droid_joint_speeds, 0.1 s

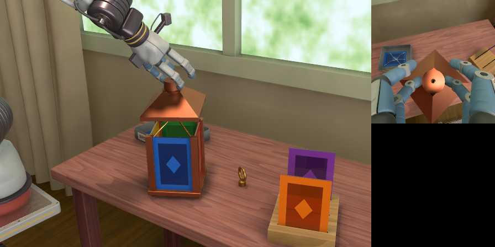R joints 40 -7 131 49 30 17, 714 -224 306, 64 -6 -76, -9 -100 0, 59, tips 18 -37 146, 18 38 147, -18 26 146, -18 -27 147. Torso joints 332. Base. Camera -28 -1025 658, 63 66 -40, 71 -70 -4

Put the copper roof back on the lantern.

[0.00, 0.06, 0.07, 0.18, -0.08, -0.21, 0.53, 0.000, 0.000, 0.000, 0.000, 0.000, 0.000, 0.000, 0.000, 0.000, 0.000, 0.000, 0.000, 0.000, 0.000, 0.000, 0.00]
